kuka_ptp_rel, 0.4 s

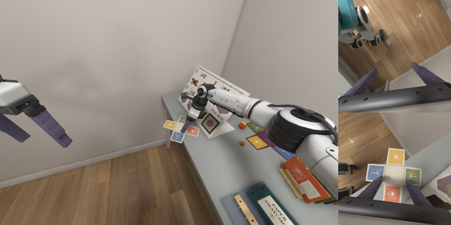R joints 82 6 -95 43 -81 67 -40, 625 -28 812, 8 26 -96, 96 -28 0, 85. L joints 18 112 1 124 118 -94 32, 298 387 1048, 0 0 -100, 0 100 0, 128. Torso joints 336. Base. Camera 154 11 1314, 75 10 -65, 13 -99 0

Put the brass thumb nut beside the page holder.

R: PTP_REL {A1 6.35, A2 9.68, A3 -3.57, A4 18.46, A5 -3.09, A6 6.43, A7 6.31}
R: GRIP(52.6)
L: PTP_REL {A1 -0.06, A2 -0.01, A3 0.01, A4 -0.04, A5 -0.02, A6 0.02, A7 -0.03}
